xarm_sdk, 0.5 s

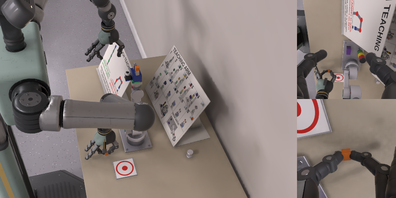R 322 -69 34, 0 0 -100, -99 15 0, 8, tips 0 -14 143, 23 87 141, 0 12 144, -23 88 141. L 421 250 323, 1 0 -100, 100 -2 1, 65, tips 0 42 145, 23 -102 129, 0 -41 147, -23 -102 129. Base. Camera 171 -1122 1432, 22 67 -71, 96 -28 3
right.set_servo_cartesian([322.2, -68.9, 33.6, 180.0, -0.1, -98.7])
right.set_gripper_position(52)
right.move_thumb(0.0, -13.6, 143.0)
right.move_index(23.0, 87.3, 141.2)
right.move_middle(0.0, 11.7, 144.3)
right.move_ring(-23.0, 87.7, 140.8)
left.set_servo_cartesian([420.9, 250.2, 322.9, 179.5, -0.3, 89.1])
left.set_gripper_position(438)
left.move_thumb(0.0, 42.0, 145.1)
left.move_index(23.0, -102.4, 129.0)
left.move_middle(0.0, -40.8, 146.7)
left.move_ring(-23.0, -102.1, 129.4)
base.move(0.0, 0.0, 0.0)

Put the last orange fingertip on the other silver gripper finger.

right.set_servo_cartesian([346.1, -79.4, 160.4, 179.8, 0.1, -97.5])
right.set_gripper_position(0)
right.move_thumb(0.0, 17.0, 123.6)
right.move_index(23.0, 89.3, 140.0)
right.move_middle(0.0, -31.7, 111.1)
right.move_ring(-23.0, 89.1, 140.3)
left.set_servo_cartesian([420.8, 250.1, 323.0, 179.5, -0.3, 89.1])
left.set_gripper_position(443)
left.move_thumb(0.0, 41.6, 145.1)
left.move_index(23.0, -102.2, 129.3)
left.move_middle(0.0, -40.9, 146.8)
left.move_ring(-23.0, -102.2, 129.2)
base.move(0.1, 0.1, 0.0)
